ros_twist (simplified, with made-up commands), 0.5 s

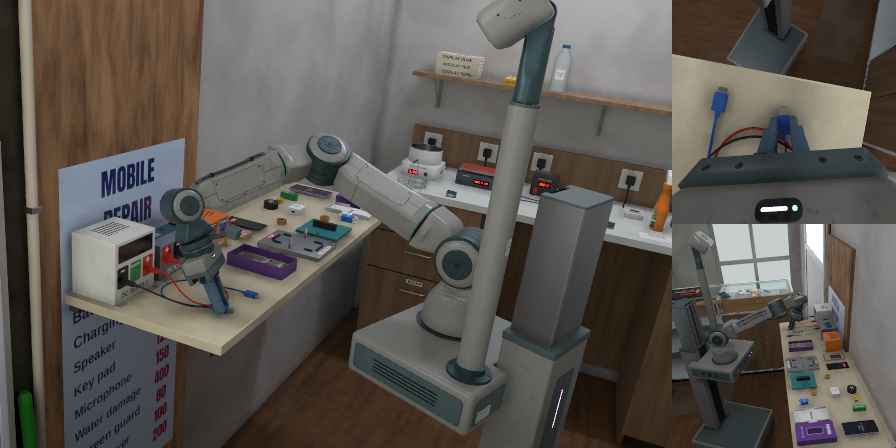R 375 405 916, -34 -24 -91, -60 80 2, 16. Camera -595 1189 1548, 62 -71 -33, -72 -68 12

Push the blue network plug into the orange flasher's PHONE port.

twist: {linear: {x: -0.093, y: -0.100, z: 0.075}, angular: {x: 0.01, y: 0.01, z: -0.18}}
gripper: {position: 0.000}
